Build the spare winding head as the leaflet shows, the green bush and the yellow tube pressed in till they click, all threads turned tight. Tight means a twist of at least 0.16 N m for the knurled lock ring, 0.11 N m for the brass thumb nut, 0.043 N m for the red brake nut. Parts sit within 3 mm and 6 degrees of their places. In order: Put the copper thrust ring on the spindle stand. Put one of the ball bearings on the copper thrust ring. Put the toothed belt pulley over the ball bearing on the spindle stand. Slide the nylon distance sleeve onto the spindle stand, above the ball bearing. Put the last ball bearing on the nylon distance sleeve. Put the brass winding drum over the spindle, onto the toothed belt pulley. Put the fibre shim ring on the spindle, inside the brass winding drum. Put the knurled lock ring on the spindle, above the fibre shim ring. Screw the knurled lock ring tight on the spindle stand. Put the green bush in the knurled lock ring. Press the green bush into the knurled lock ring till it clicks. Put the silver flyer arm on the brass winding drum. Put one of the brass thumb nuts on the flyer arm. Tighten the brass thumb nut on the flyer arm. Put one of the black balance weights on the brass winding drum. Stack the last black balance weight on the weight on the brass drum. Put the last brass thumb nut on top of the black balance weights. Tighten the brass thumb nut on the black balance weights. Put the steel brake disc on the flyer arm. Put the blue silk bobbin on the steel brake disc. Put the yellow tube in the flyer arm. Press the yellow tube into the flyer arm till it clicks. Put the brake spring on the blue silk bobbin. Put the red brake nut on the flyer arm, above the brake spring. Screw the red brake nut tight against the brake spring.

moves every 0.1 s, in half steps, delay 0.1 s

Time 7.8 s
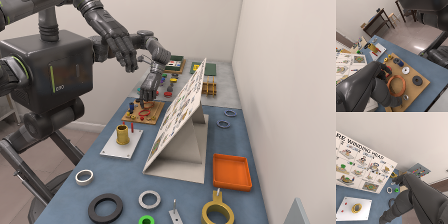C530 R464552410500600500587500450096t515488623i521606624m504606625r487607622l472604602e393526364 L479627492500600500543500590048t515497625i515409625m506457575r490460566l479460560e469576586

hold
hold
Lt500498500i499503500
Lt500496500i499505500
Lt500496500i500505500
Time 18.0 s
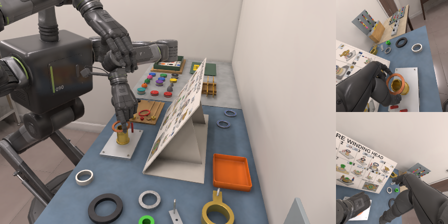C530 R464553409500600500587500450096t515488623i521606624m504606625r487607622l472604602e393526364 L462612422500600500458500591040t515490624i515415626m506455562r490457556l478458551e500569507

L498496502500498500500
hold
hold
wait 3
L500498502498500500500
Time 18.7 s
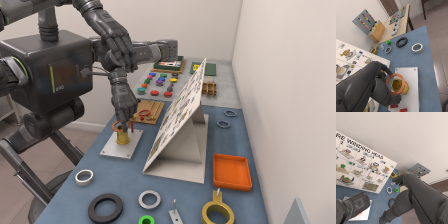C530 R464553409500600500587500450096t515488623i521606624m504606625r487607622l472604602e393526364 L461612422500600500457500590040t515490624i515415626m506455562r490457556l478458551e500569508

L501500504494500503500
L501500504493500505500
L501500504493500505500
L501500504493500505500
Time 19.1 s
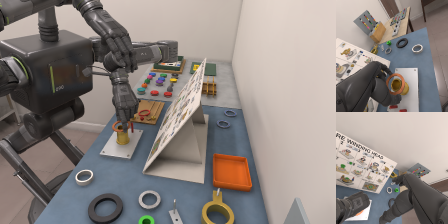C530 R464553410500600500587500450096t515488623i521606624m504606625r487607622l472604602e393526364 L462612423497600497457502590040t515490624i515415626m506455562r490457556l478458551e500570510

L501500504491500506500
L503500504491500506500
L503500504491500506500
L501502504495500505500
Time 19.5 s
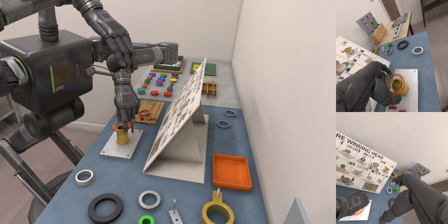C530 R464553410500600500587500450096t515488623i521606624m504606625r487607622l472604602e393526364 L462613423493599491457505590040t515490624i515415626m506455562r490457556l478458551e501573514

L498506502
L498508500
L498510500
L498510502
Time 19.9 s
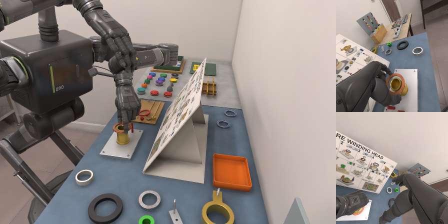C530 R464553410500600500587500450096t515488623i521606624m504606625r487607622l472604602e393526364 L462614423492599489457506590040t515490624i515415626m506455562r490457556l478458551e501575516

L498510502
L498508502
L498508500
L498508500
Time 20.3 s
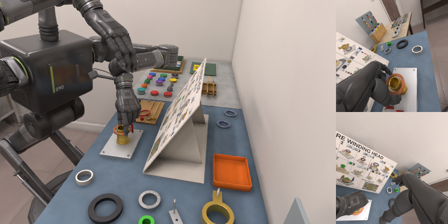C530 R464553410500600500587500450096t515488623i521606624m504606625r487607622l472604602e393526364 L462617423492599490457506590040t515490624i515415626m506455562r490457556l478458551e501577516

L498510500
L498510502
L498508502
L500508502
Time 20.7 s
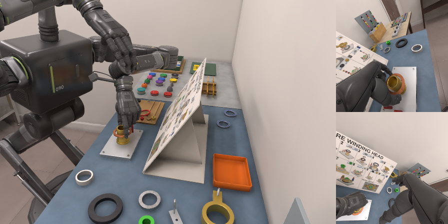C530 R464553410500600500587500450096t515488623i521606624m504606625r487607622l472604602e393526364 L462619423492599490457506590040t515490624i515415626m506455562r490457556l478458551e501579516

L498510500
L498510500
L498508500
L500506500
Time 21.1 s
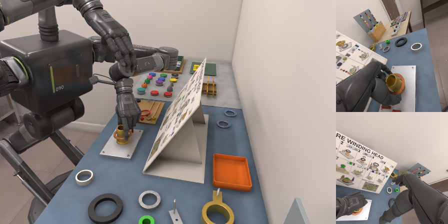C530 R464553410500600500587500450096t515488623i521606624m504606625r487607622l472604602e393526364 L462621423492599490457506590040t515490624i515415626m506455562r490457556l478458551e501580516

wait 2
L498498502
hold
Lt501494500i500507500
Lt500498500i500502500
Lt500501500i500499500
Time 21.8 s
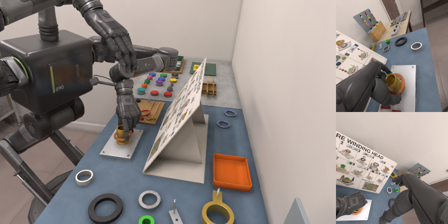C530 R464553410500600500587500450096t515488623i521606624m504606625r487607622l472604602e393526364 L462622423492599489457506590040t516490624i515415626m506455562r490457556l478458551e501581516

Lt500501500i500499500
Lt500502500i500498500
Lt500503500i500497500
Lt500504500i500496500
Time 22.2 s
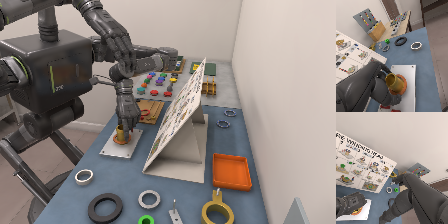C530 R464553410500600500587500450096t515488623i521606624m504606625r487607622l472604602e393526364 L462622423492599490457506590043t516492624i515413626m506455562r490457556l478458551e501581516

hold
hold
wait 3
L498486500
L498472500
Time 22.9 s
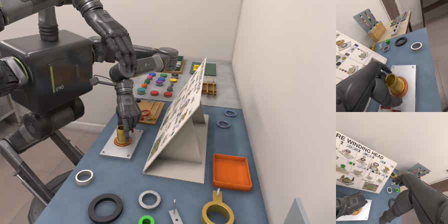C530 R464553410500600500587500450096t515488623i521606624m504606625r487607622l472604602e393526364 L462622423492599490457506590048t515496624i515409626m506455562r490457556l478458551e501581516

L498456500t500502500m500501503r500502502l500501502e502468500
L498450502m500502507r500501504l500501503e502464500
L498452502m500502507r500503504l501503504e502468500
L498464502m500501507r500501506l501501505
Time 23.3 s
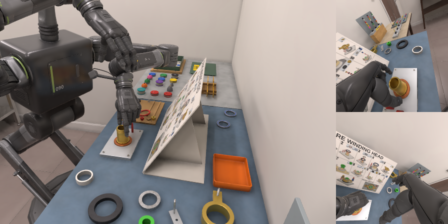C530 R464552410500600500587500450096t515488623i521606624m504606625r487607622l472604602e393526364 L462615423492599489457506590049t515497624i515409626m506456566r490458558l478459553e501576516

L498478500m500500505r500500504
Lr500500504l500500503
L498498500
Lr500500502l500500502
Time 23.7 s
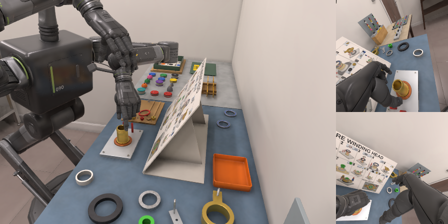C530 R464553410500600500587500450096t515488623i521606624m504606625r487607622l472604602e393526364 L462610423492599490457506590049t515497624i515409626m506457573r490459564l479461558e501573516

Lm500500501
Li500499500r500500501
Lt500504500i502495500m499499512
Lt500509500i505490500m498486534
Lt500512499i506488499m499456547
Lt500510498i506491498m501443535
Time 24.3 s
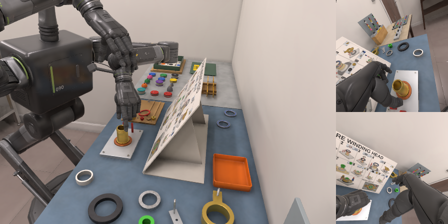C530 R464553410500600500587500450096t515488623i521606624m504606625r487607622l472604602e393526364 L462610423492599490457506590057t515502625i517403626m505455591r490460566l478461560e501573515

Lt500506499i504495499m502453514
Lm501476501
hold
hold
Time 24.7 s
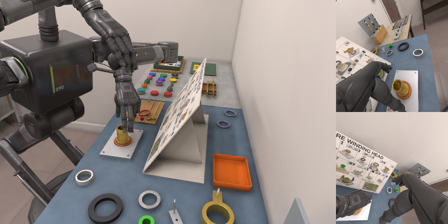C530 R464553410500600500587500450096t515488623i521606624m504606625r487607622l472604602e393526364 L462610423492599490457506590096t515512623i523393624m506396626r490460566l478461560e501573515

L506488511500502500500t500495501i500506501m500506500
L515480524t500490501i500511501m500512500
L526474544500504500500t500485501i500512501m500512500
L536476561500508498500t500488500i500511500m500512500
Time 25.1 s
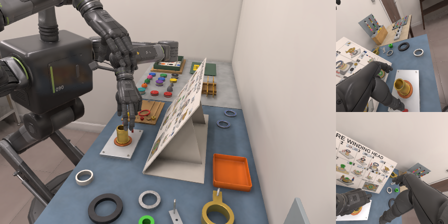C530 R464553409500600500587500450096t515488623i521606624m504606625r487607622l472604602e393526364 L464608425492599490458506590091t515507624i523401625m506400625r490460566l478461560e501572519

L549476578502510498500t500496500i500502500m500502500
L555478589502510500500t499498500i501500500m500501500e478496622
L558478595502510500500t499497500i501500500m500501500e466494626
L557480597502512498500t500492500i500504500m500504500r500500499l501500499
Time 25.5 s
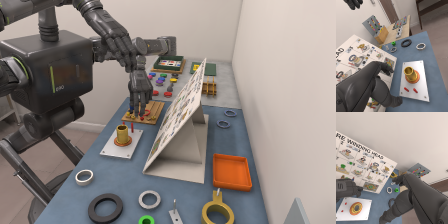C530 R464553410500600500587500450096t515488623i521606624m504606625r487607622l472604602e393526364 L474604440492599491463506593073t515496624i524408626m506408625r490460566l478461560e499571539

L555480600502512498500t500499500i499501500m500502500r499500500l501500500
L553480600504512499500t500499500i499501500m500501500
L549480601504512499500t500503500i500502500m500501500r500500501
L547480601504512497500i500502500
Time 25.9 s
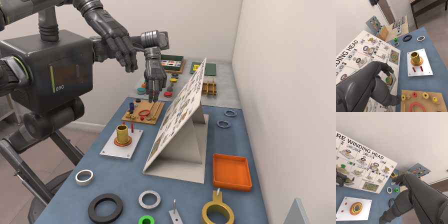C530 R464552410500600500587500450096t515488623i521606624m504606625r487607622l472604602e393526364 L486600460492599492471505596066t515492624i523410626m506411625r490460566l479461559e489572563

L549478601
L551476598502504498500
L552472596504498497500
L558470593504490497500
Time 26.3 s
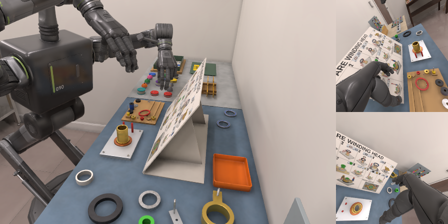C530 R464552410500600500587500450096t515488623i521606624m504606625r487607622l472604602e393526364 L497596481493600494476505597067t515494624i523412626m506412625r490460566l479461560e476572579

L565468586504482497500
L571472578504476497500
L585482564504474497500
L596496545504476497500
